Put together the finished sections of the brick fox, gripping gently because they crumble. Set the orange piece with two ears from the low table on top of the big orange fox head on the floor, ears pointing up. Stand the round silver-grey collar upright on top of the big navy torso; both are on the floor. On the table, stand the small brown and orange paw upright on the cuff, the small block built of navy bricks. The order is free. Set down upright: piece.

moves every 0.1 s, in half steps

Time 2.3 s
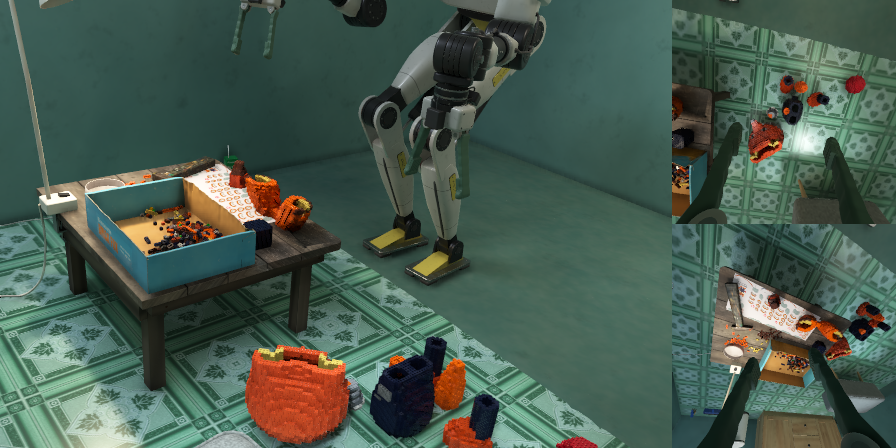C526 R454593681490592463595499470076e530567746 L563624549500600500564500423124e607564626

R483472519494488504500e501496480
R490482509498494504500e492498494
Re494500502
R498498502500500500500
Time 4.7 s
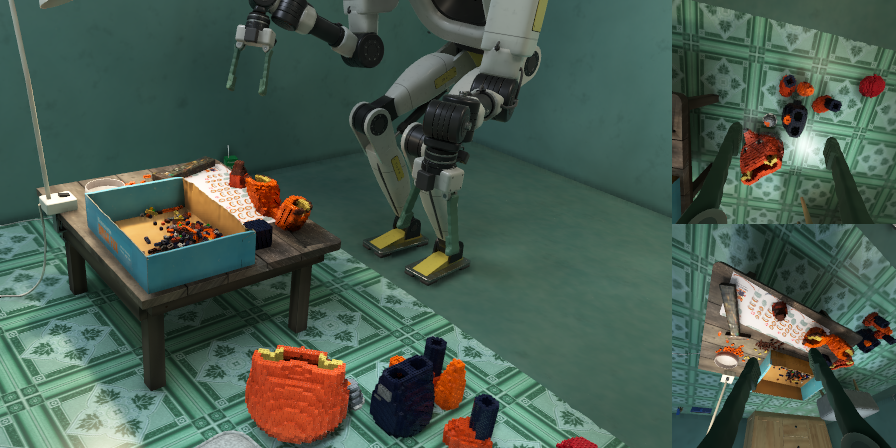C526 R451621684490591460597500476076e531596743 L563656549500600501564500423124e605596627

R500540500e496546500 L500540498e496548500
R500542500e496546498 L500542500e496548500
R500540500e494546498 L500540500e496548500
R500540500e496546498 L500542500e496548500
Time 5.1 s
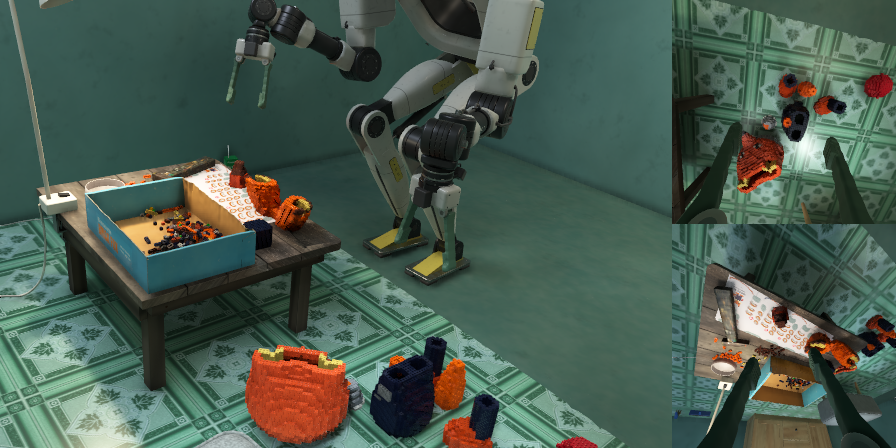C526 R451630684490591460597500476076e530607743 L563665549500600500564500423124e604606628

R500540500e494546500 L500540500e494548500
R500540498e494546498 L500540500e494548502
R498540498e496546498 L498540498e494548500
R498542500e496544498 L498542500e496546500
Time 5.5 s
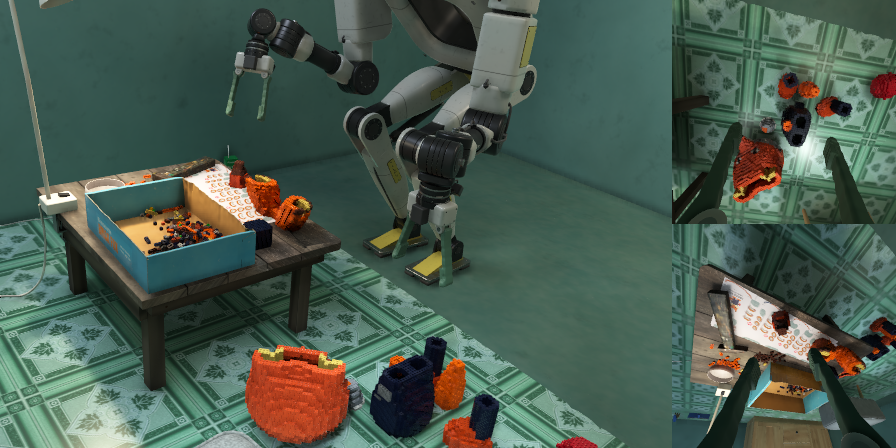C526 R451639684490591460597500476076e530617743 L563675549500600501564500423124e603617628

R500538500e496544500 L500538500e496544502
R500534500e496542500 L500536500e494544502
R500538500e498540498 L498538500e494542502
R500538500e500538498 L498536500e496540500
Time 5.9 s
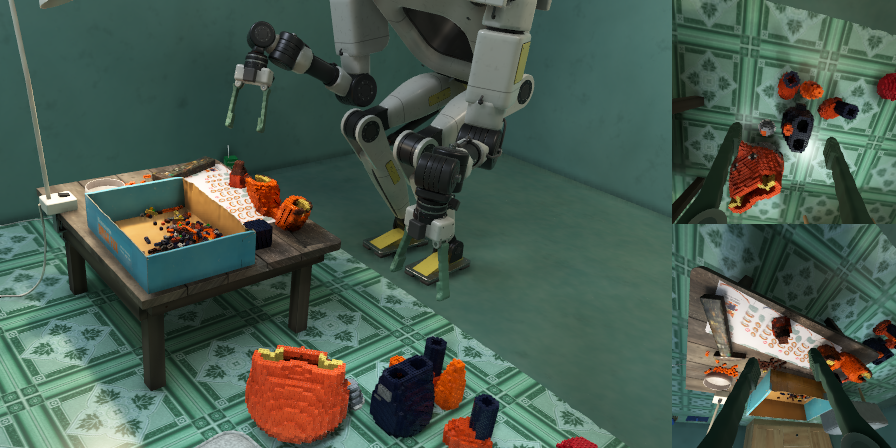C526 R451648684490591460597500476076e529626743 L563683549500600501564500423124e602627628

R500536500498500500500e500536498 L500534498e498538500
R500536500e502534498 L500536498e498536502
R498536500e502532496 L500538500e496534504
R498538500e504530496 L500538500e498532504
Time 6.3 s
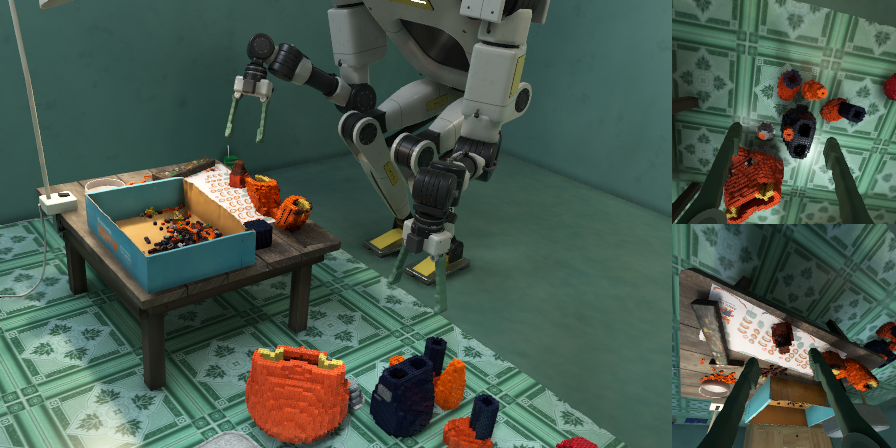C526 R451656684490591459597500476076e530634742 L563691549500600500564500423124e601635628

R500536500e506528498 L500534500e500530502
R502528500e504526500 L500528500e500528502
R502520500e502520500 L500522500e500520504
R500516500e504510500 L500514500e500510504
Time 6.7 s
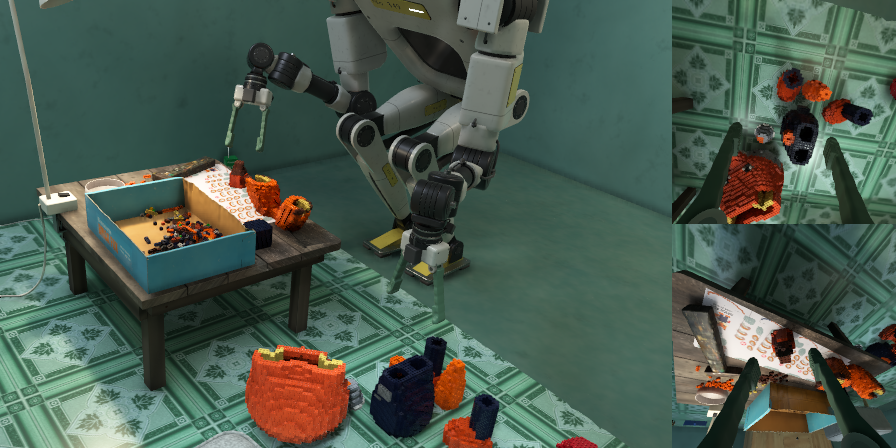C526 R451661684490591459597500476076e530639742 L563697549500600500564500423124e601641629

L500508500
hold
hold
hold
Re493504512
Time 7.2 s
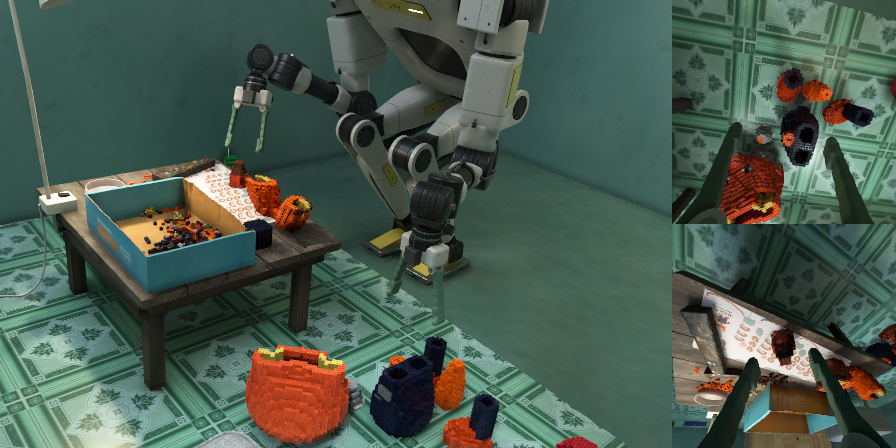C526 R451662684490591459597500476076e531639742 L563697549500600501564500423124e601641629

Re476508533
Re466508542
Re462506542
Re458506542
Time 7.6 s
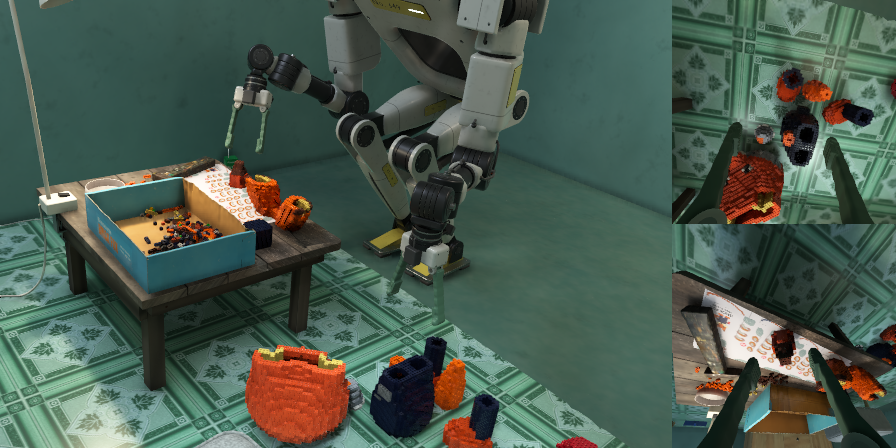C526 R451662684490591459597500476076e524641750 L563697549500600501564500423124e601641629

Re454504540
R500500500e454502538
Re452498536
Re448496535
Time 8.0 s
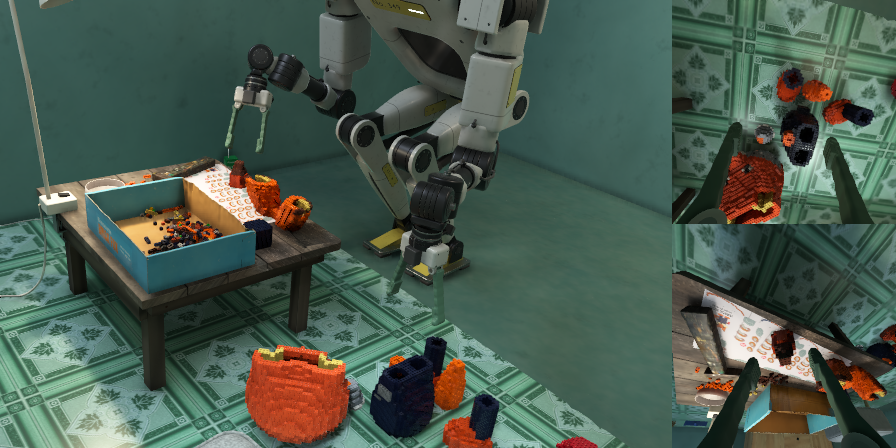C526 R451662684490591459597500476076e514641759 L563697549500600501564500423124e601641629

Re448496531
Re446494529
R500508496e465496514
R498520492500498500500e498502492
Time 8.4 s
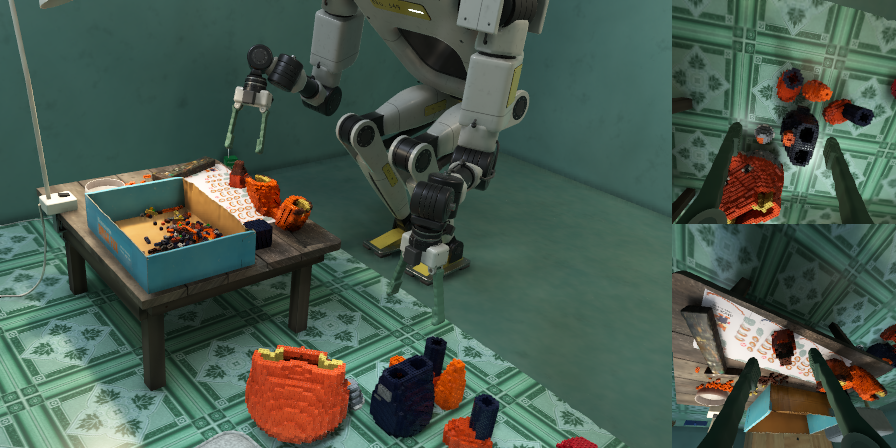C526 R451663684490591459597500476076e504640764 L563697549500600500564500423124e601641629

R497536484
R493550476
R493556474e570504421
R493552476e572498417
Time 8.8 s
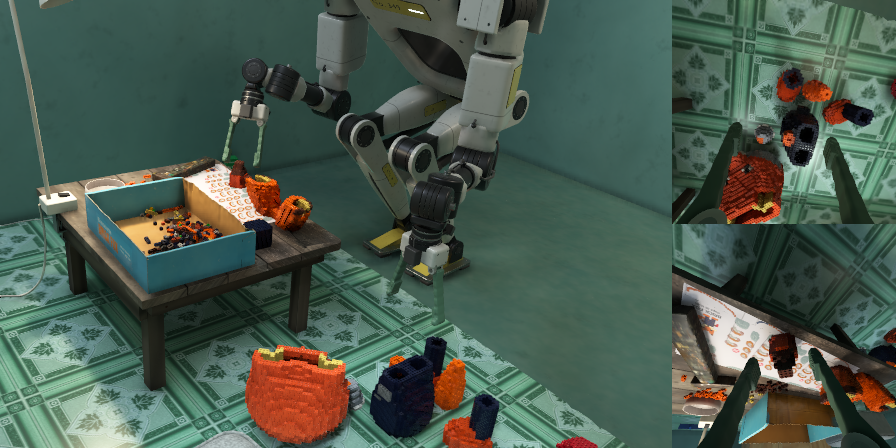C526 R450673679491590458597499477076e514642752 L563697549500600500564500423124e601641629

R497544482e553496431
R497534486
R496526490
R496522490
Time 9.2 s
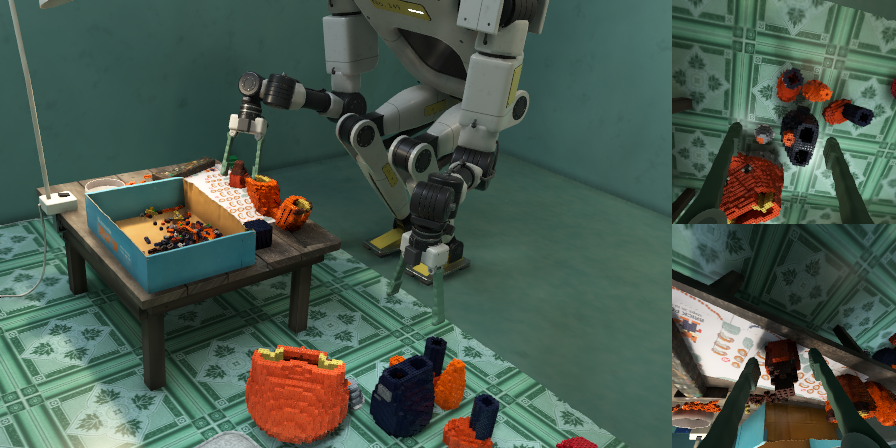C526 R449681676491590458597499477076e523640738 L563697549500600500564500423124e601641629

R498516492e507494474
hold
hold
R500500502500500500469
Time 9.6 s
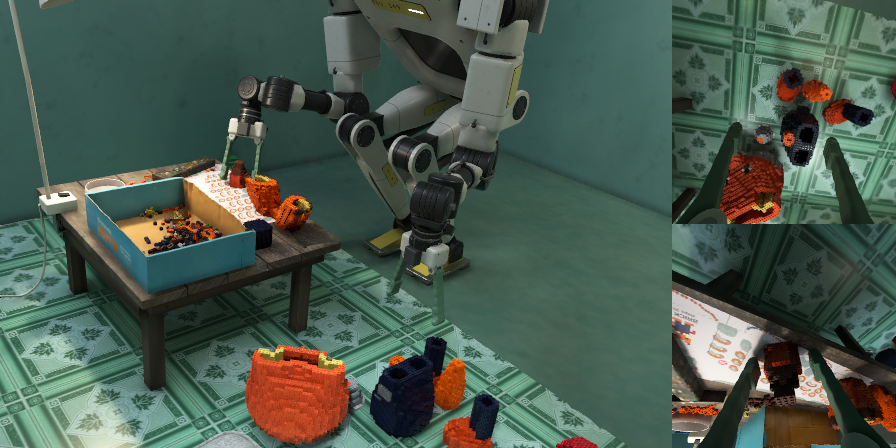C526 R449683675490591459597500477076e524640735 L563697549500600500564500423124e601641629

hold
hold
hold
hold
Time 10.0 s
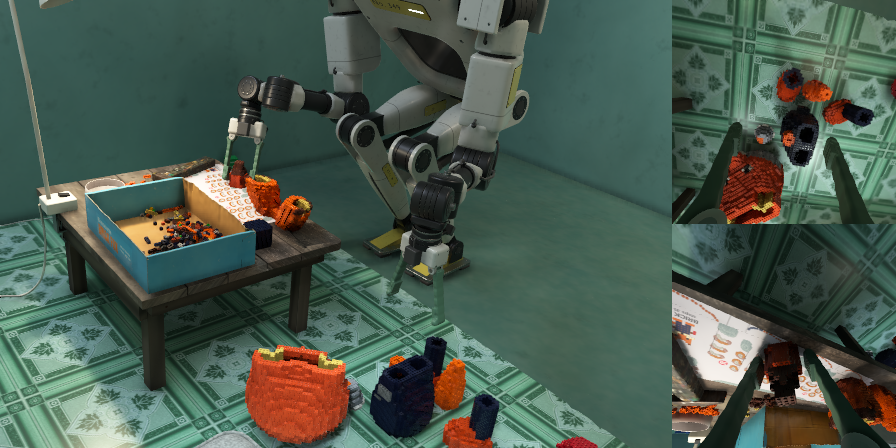C526 R449683675490591459597500477054e524640735 L563697549500600500564500423124e600641629

hold
hold
R500492500
R500480500e484506533
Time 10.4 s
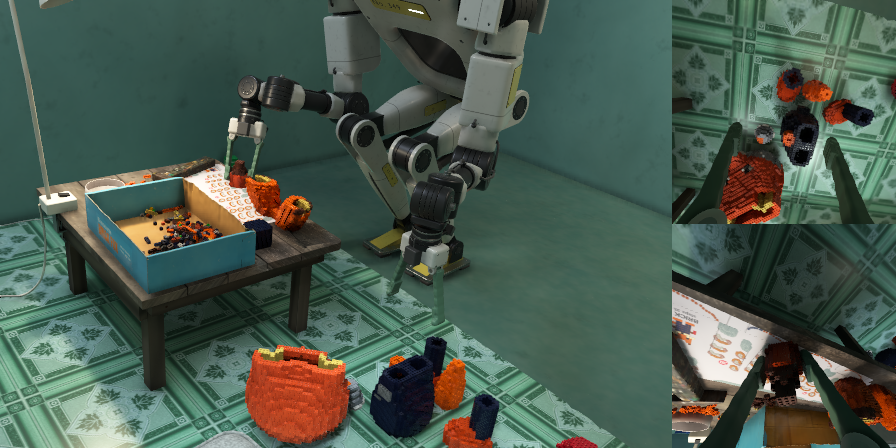C526 R449682675490591459597500477048e523640736 L563697549500600501564500423124e600641629

R498466500e471508551
R498456500e453508558
R500458500
R502468498
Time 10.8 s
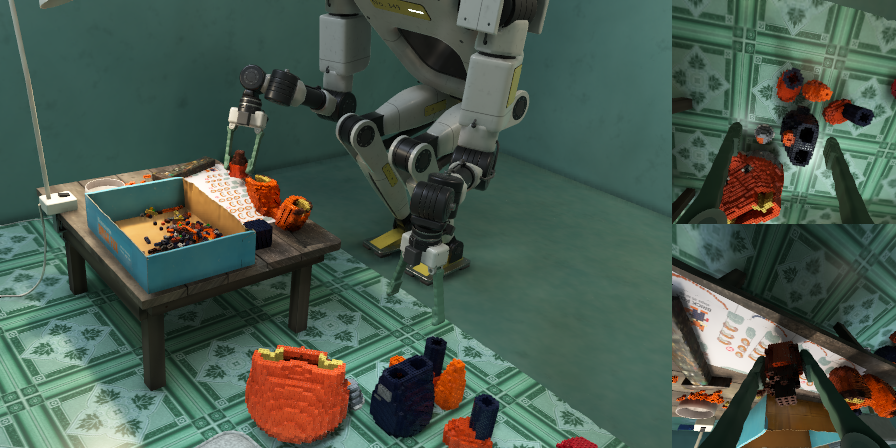C526 R449674675490591459597501477048e514642748 L563697549500600500564500423124e600641629

R502480498
R500492500500500500500
hold
hold
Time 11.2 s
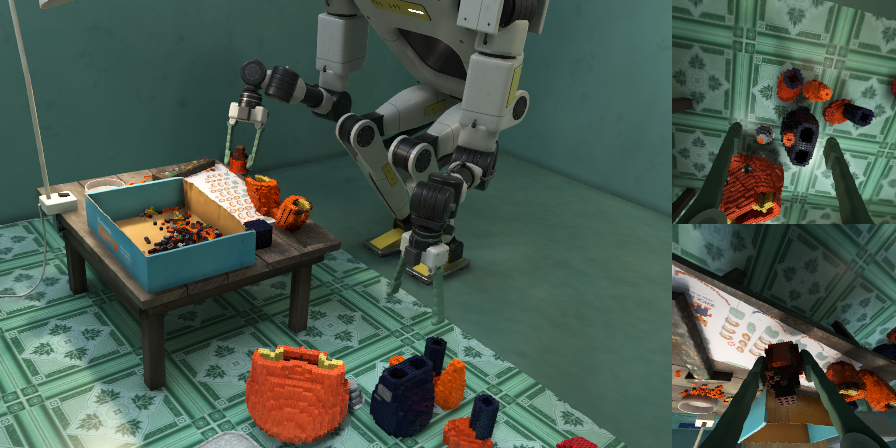C526 R449671675490591459597500477048e511642750 L563697549500600500564500423124e600641629

hold
Re519500489
Re533500480
Re541498478
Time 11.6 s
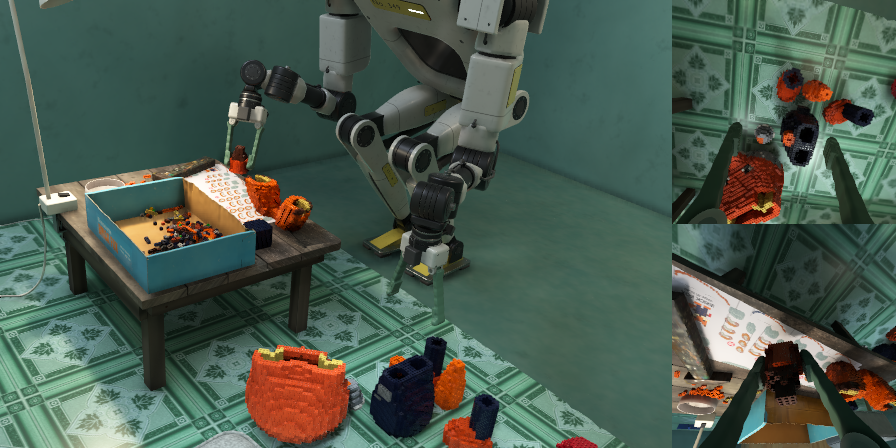C526 R449672675491591459597500477048e515642748 L563697549500600500564500423124e601641629

Re541496478
Re539496476
Re537496476
Re533494476
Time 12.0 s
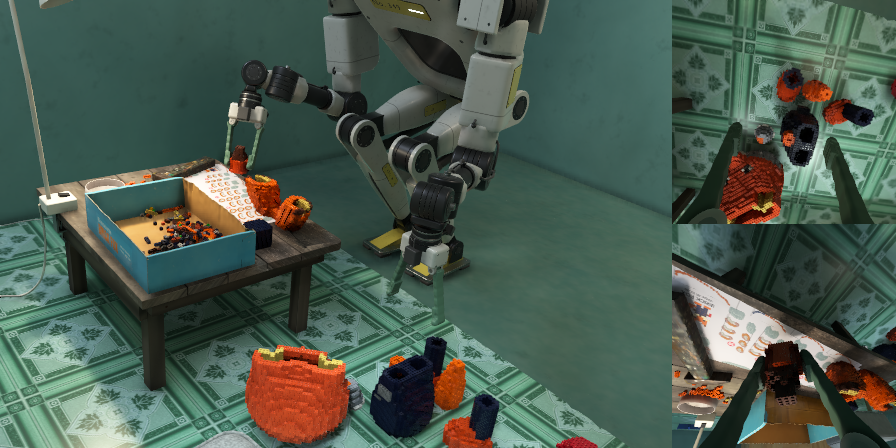C526 R449672675490591459597500477048e523641743 L563697549500600500564500423124e600641629

Re531492476
Re529492475
R490496492500502502500
R481488481500504502500
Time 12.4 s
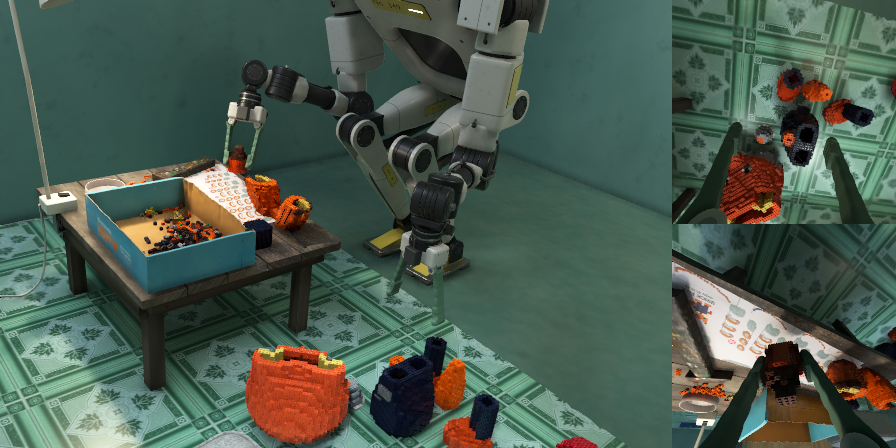C526 R448671673489591459597501476048e528640738 L563697549500600500564500423124e601641629

R464480468500506500500
R448470453498506498500
R439464439498508498500
R433462431500512500500
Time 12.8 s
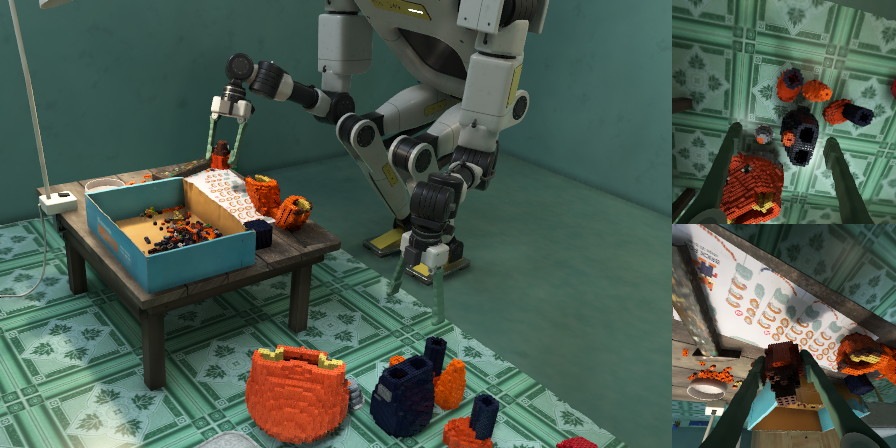C526 R436664662488591460595500470048e513640733 L563697549500600500564500423124e601641629

R438464423500512502500
R450466413498512502500
R467472404498518500500
R481478397498526500500
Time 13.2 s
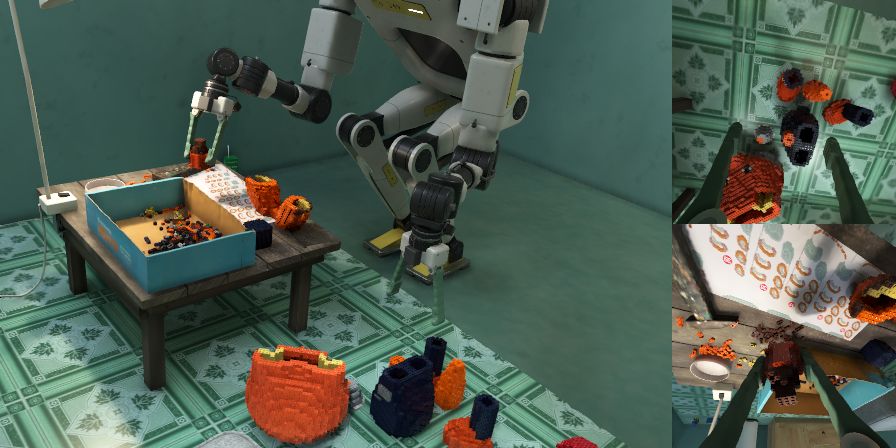C526 R426658642483591462591500458048e495636723 L563697549500600500564500423124e601641629

R499486396498528502500
R513492395498528502500
R523496395498526500500
R531498395498526500500
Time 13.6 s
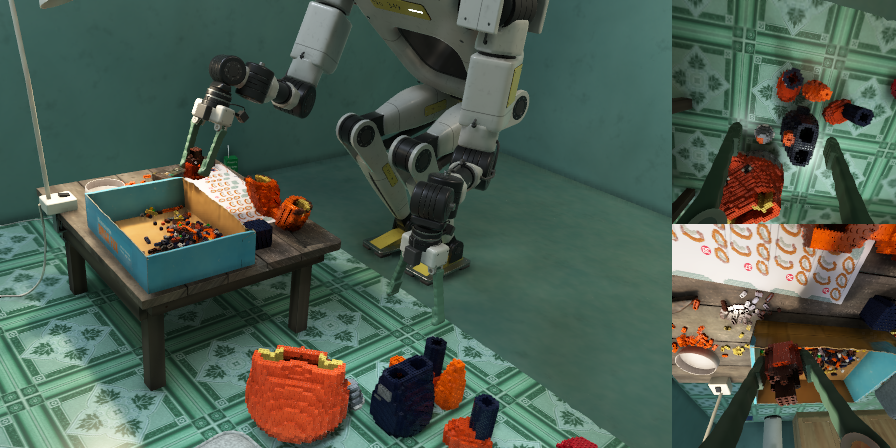C526 R429656620474591467580501440048e483629713 L563697549500600500564500423124e601641629

R543500400498528500500
R553500406498528500500
R568500415498522500500
R580498428498516500500
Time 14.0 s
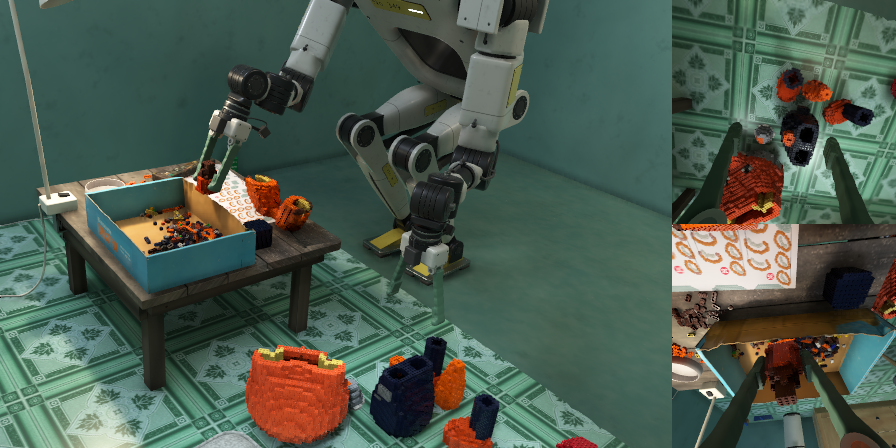C526 R441656600468590472567501426048e482620698 L563697549500600500564500423124e601641629

R591498442498512498500
R598498457500510498500
R596500469500508500500
R585500476500506500500
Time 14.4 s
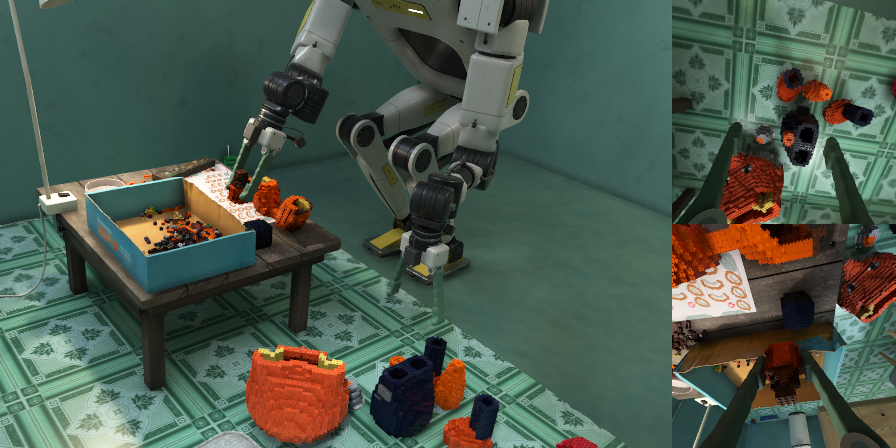C526 R462656591465590474561501421048e487615689 L563697549500600500564500423124e601641629

R567500483500504498500
R545500488500504498500
R522500493
hold
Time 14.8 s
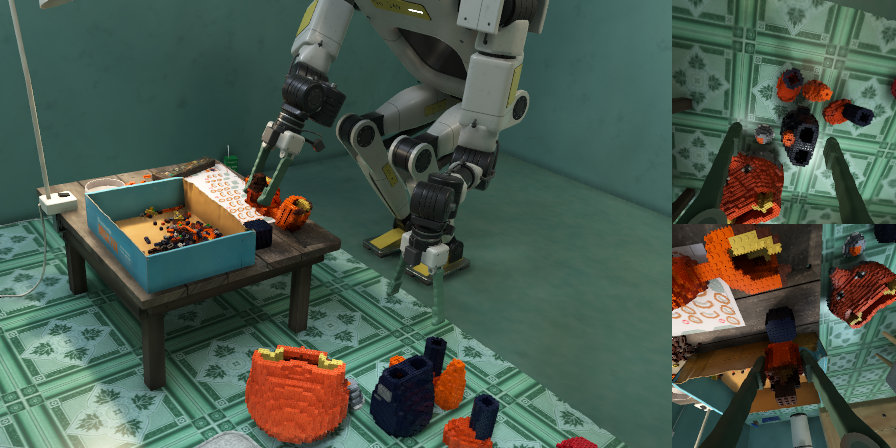C526 R470656589465590475559500419048e491613686 L563697549500600500564500423124e601641629

hold
R500500500
Re494502504
Re490506509
Re487508513
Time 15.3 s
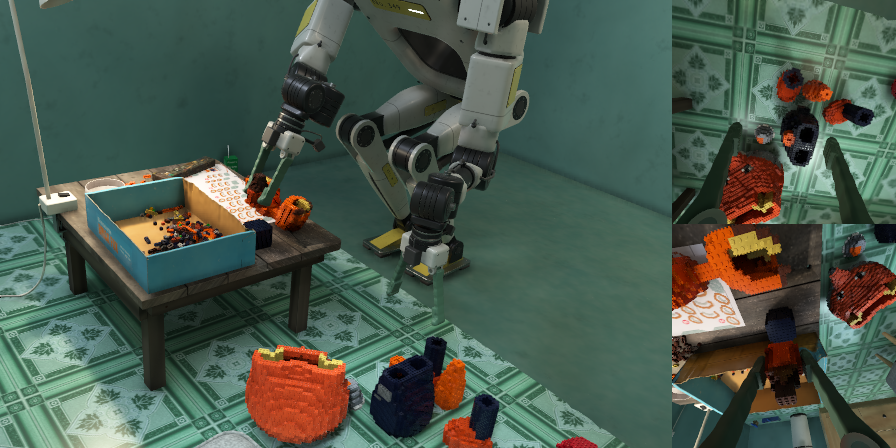C526 R470656589465590475559501419048e490613686 L563697549500600500564500423124e601641629

Re489508513
Re489508513
hold
Re494508510
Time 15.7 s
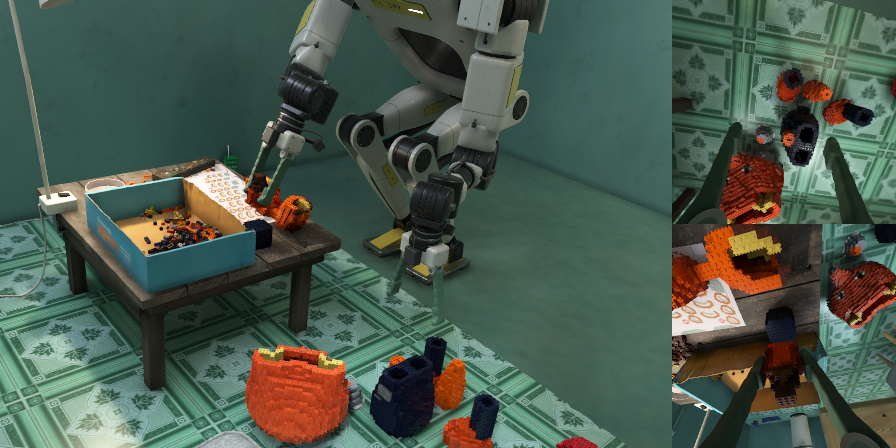C526 R470656589465590475559500419048e488615689 L563697549500600500564500423124e601641629

hold
R500500500e494506510
Re493506512
hold
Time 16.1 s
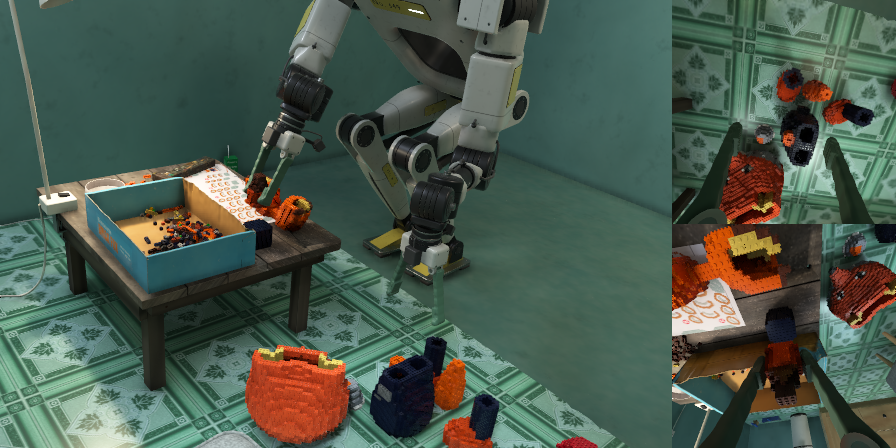C526 R470656589465590475559501419048e486616691 L563697549500600500564500423124e601641629

hold
R500516500e498508508
R502532498e500508510
R500546500
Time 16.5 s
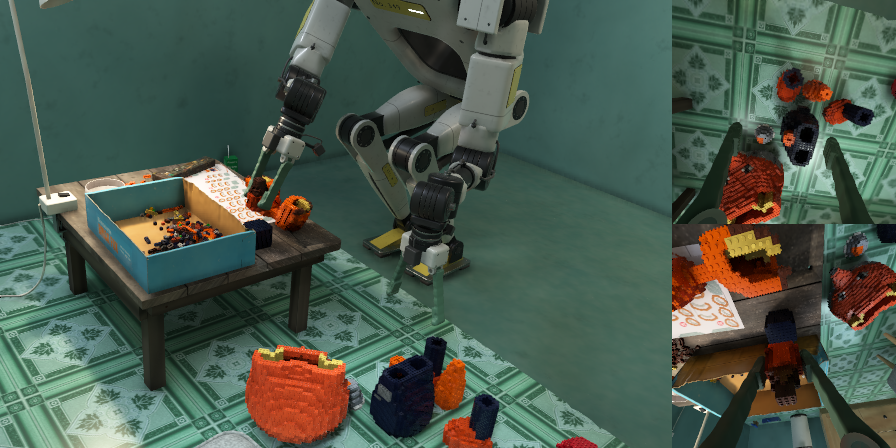C526 R470660589465590475559501419048e486617692 L563697549500600500564500423124e601641629

R500548500
R500540500
R500528500
R500518500
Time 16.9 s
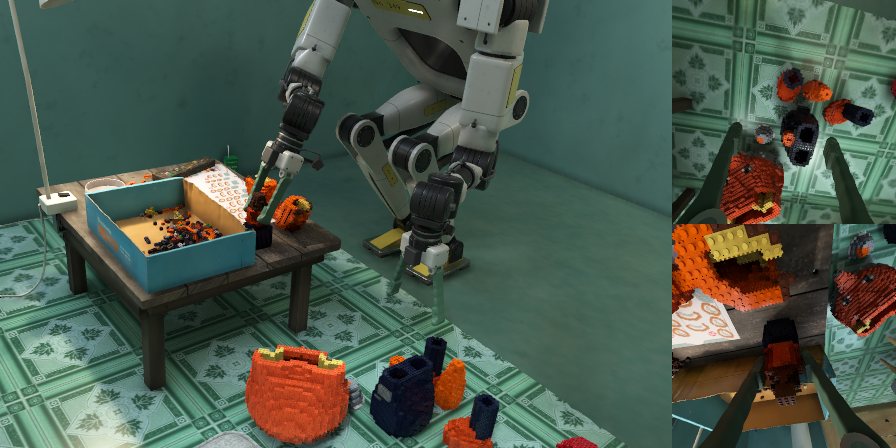C526 R470668588466591475559500419048e488618693 L563697549500600500564500423124e601641629

R500516500
R500510500
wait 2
R500502502
R500502502500500500528
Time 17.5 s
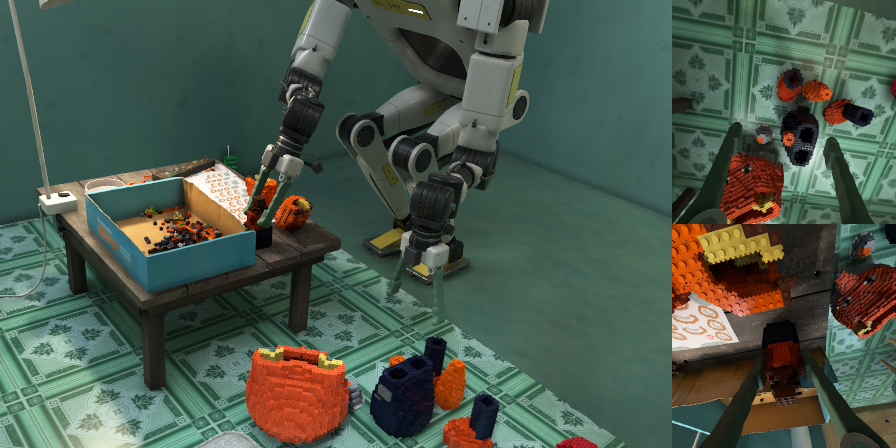C526 R470670589466590475559500419048e488618693 L563697549500600500564500423124e601641629

hold
hold
hold
R500498498
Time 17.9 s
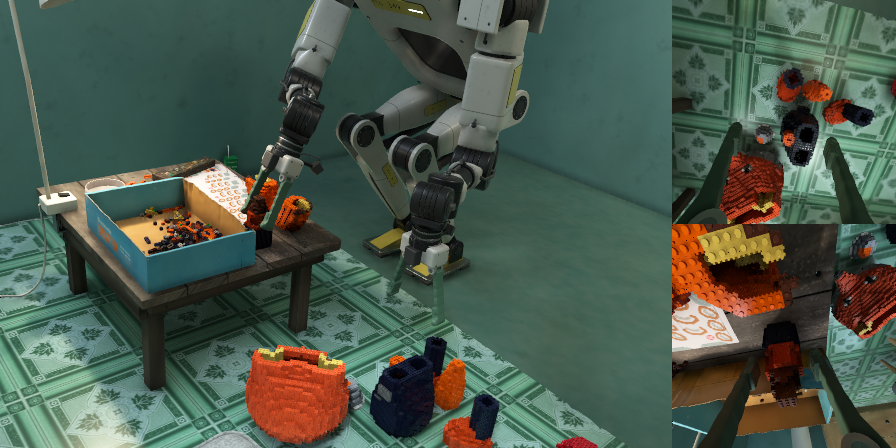C526 R470670589466590475559500419076e488619694 L563697549500600500564500423124e601641629

hold
R500496500 L498498502498500500460
R500484500 L492492508498506502460
R500466500 L485484513498512504460
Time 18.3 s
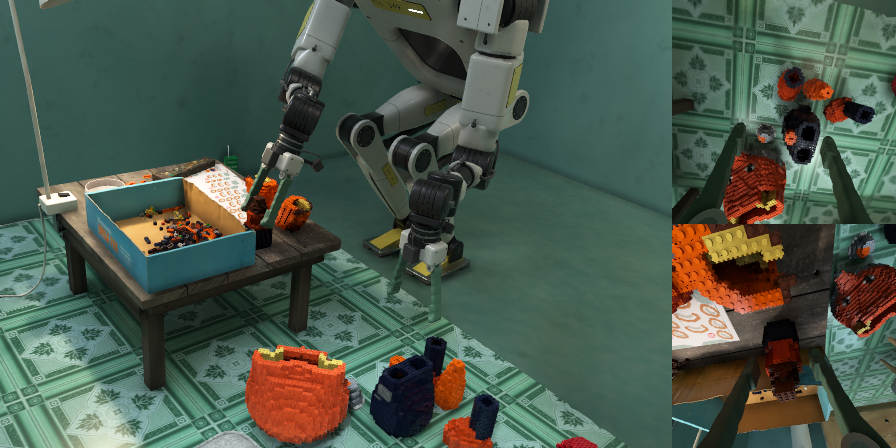C526 R470668589466590475559500419076e488618693 L562696550499600499561500421107e601641629

R500440500 L473474523498518506462
R498420502 L460464532496524506500
R493410512 L454458540494528508500
R485412527 L450454544494532508500
